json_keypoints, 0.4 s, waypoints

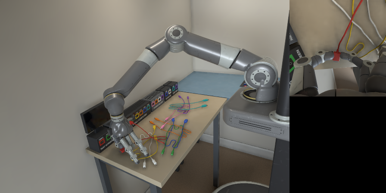R 540 410 15, -2 0 -100, -100 8 2, 15, tips 0 -23 157, 30 122 159, 0 16 159, -30 123 159. Base. Camera -143 940 653, 63 -67 -40, -76 -64 -13
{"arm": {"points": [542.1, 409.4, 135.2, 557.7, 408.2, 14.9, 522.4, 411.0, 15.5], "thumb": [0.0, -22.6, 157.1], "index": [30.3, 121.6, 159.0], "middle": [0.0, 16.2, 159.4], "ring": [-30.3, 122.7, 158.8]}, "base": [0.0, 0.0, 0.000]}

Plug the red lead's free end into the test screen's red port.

{"arm": {"points": [544.2, 411.9, 177.4, 552.5, 410.7, 57.3, 532.3, 413.9, 57.6], "thumb": [0.0, -2.5, 145.5], "index": [30.3, 108.6, 167.7], "middle": [0.0, -14.2, 138.9], "ring": [-30.3, 109.4, 169.3]}}
